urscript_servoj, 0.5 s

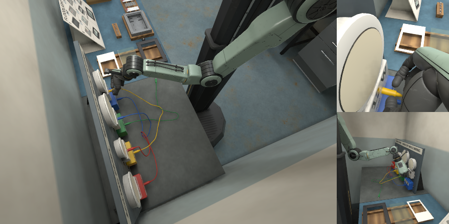R joints 101 19 88 -12 -79 88, -53 -633 151, 34 -46 -82, -93 -8 -35, 11, tips 22 33 129, 24 75 131, 8 53 80, -13 51 71. Torso joints 744. Base. Camera 431 -509 946, -35 15 -92, 24 97 7
servoj([1.7591, 0.3392, 1.5316, -0.2093, -1.3771, 1.5341])
rq_move(230)
set_thumb([0.022, 0.033, 0.129])
set_index([0.024, 0.075, 0.131])
set_middle([0.008, 0.053, 0.080])
set_ring([-0.013, 0.051, 0.071])
set_torso([0.744])
set_base([0.000, 0.000, 0.0000])

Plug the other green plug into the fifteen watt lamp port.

servoj([1.7066, 0.1810, 1.8149, -0.4433, -1.6011, 1.7865])
rq_move(227)
set_thumb([0.022, 0.034, 0.129])
set_index([0.023, 0.078, 0.131])
set_middle([0.008, 0.052, 0.089])
set_ring([-0.013, 0.048, 0.079])
set_base([0.000, 0.000, 0.0003])
